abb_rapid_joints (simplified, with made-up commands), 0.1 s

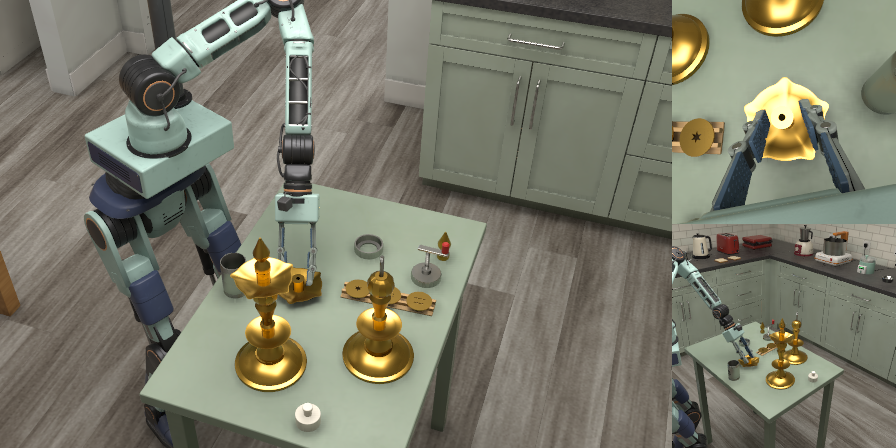R joints -74 64 -51 131 89 10 5, 436 30 842, 37 -44 -82, -77 -64 -1, 44. Torso joints 408. Base. Camera 1396 -890 2132, -51 56 -65, 74 67 -1
MoveAbsJ [-74.4,63.9,-51.3,131.0,89.3,9.6,5.1], v10, fine, tool0;
g_MoveTo 44.0;
Set_torso [407.7];
Set_base [0.0,0.0,0.0];

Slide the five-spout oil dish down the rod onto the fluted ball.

MoveAbsJ [-74.5,63.8,-51.3,131.1,89.2,9.6,5.3], v10, fine, tool0;
g_MoveTo 4.0;
